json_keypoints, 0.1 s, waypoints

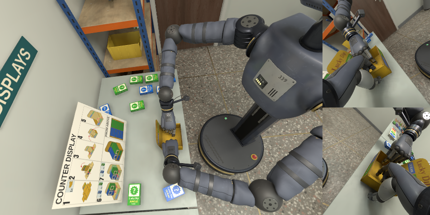R 488 -110 16, 1 1 -100, 33 94 1, 39, tips 15 10 125, 15 84 125, 6 44 74, -10 41 66, -22 39 59. L 527 -3 28, -5 -17 -98, 35 92 -18, 1, tips 16 -37 123, 16 -61 125, 7 -46 63, -10 -42 60, -21 -40 54. Base. Camera 590 194 829, -11 -49 -87, -91 39 -11
{"right": {"points": [486.7, -110.6, 135.9, 478.1, -137.4, 15.6, 497.7, -82.0, 16.2], "thumb": [15.0, 10.0, 124.7], "index": [14.8, 83.8, 125.4], "middle": [6.1, 43.8, 74.1], "ring": [-9.7, 40.6, 65.7], "little": [-21.6, 39.3, 59.3]}, "left": {"points": [533.6, 17.8, 146.3, 530.8, 7.4, 26.3, 523.3, -12.4, 30.1], "thumb": [15.6, -36.7, 123.3], "index": [15.6, -60.6, 125.4], "middle": [6.6, -45.7, 63.2], "ring": [-10.2, -41.8, 59.6], "little": [-21.3, -40.5, 54.1]}, "base": [0.0, 0.0, 0.000]}

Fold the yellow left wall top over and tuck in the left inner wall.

{"right": {"points": [487.2, -111.3, 136.8, 477.2, -138.7, 16.7, 497.0, -82.9, 16.9], "thumb": [14.7, 10.9, 124.0], "index": [15.6, 85.7, 126.2], "middle": [6.1, 43.1, 73.8], "ring": [-10.5, 39.6, 65.8], "little": [-21.0, 38.9, 58.9]}, "left": {"points": [535.7, 20.1, 139.0, 531.4, 9.7, 19.1, 523.8, -10.4, 23.1], "thumb": [15.6, -35.7, 123.3], "index": [15.7, -61.6, 125.4], "middle": [6.6, -46.1, 63.5], "ring": [-10.4, -41.9, 59.5], "little": [-21.3, -40.5, 53.0]}, "base": [0.0, 0.0, 0.001]}
